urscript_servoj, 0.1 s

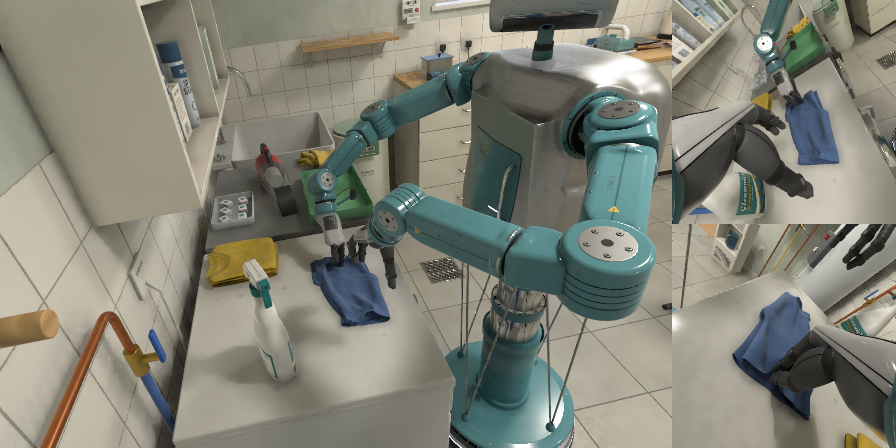R joints 69 29 -89 70 106 -49 -62, 497 -95 868, 1 0 -100, 3 100 0, 0, tips 17 40 125, 21 51 126, 5 45 124. L joints 78 54 -80 112 86 -54 -10, 447 151 1021, 0 0 -100, -42 91 0, 91, tips 15 6 124, 21 -99 125, 5 -100 126. Torso joints 374. Base. Camera 578 795 1555, -8 -84 -53, -98 16 -10
servoj([1.2050, 0.5058, -1.5462, 1.2266, 1.8456, -0.8581, -1.0788]) # right
rq_move(255) # right
set_thumb([0.017, 0.040, 0.125]) # right
set_index([0.021, 0.051, 0.126]) # right
set_middle([0.005, 0.045, 0.124]) # right
servoj([1.3552, 0.9452, -1.3972, 1.9466, 1.4979, -0.9381, -0.1826]) # left
rq_move(14) # left
set_thumb([0.015, 0.006, 0.124]) # left
set_index([0.021, -0.099, 0.125]) # left
set_middle([0.005, -0.100, 0.126]) # left
set_torso([0.374])
set_base([0.000, 0.000, 0.0000])

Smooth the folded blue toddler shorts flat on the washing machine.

servoj([1.1995, 0.5027, -1.5480, 1.2192, 1.8462, -0.8586, -1.0841]) # right
set_thumb([0.019, 0.073, 0.108]) # right
set_index([0.018, 0.027, 0.114]) # right
set_middle([0.005, 0.039, 0.120]) # right
servoj([1.3556, 0.9439, -1.3971, 1.9448, 1.4986, -0.9387, -0.1834]) # left
rq_move(15) # left
set_middle([0.004, -0.099, 0.125]) # left
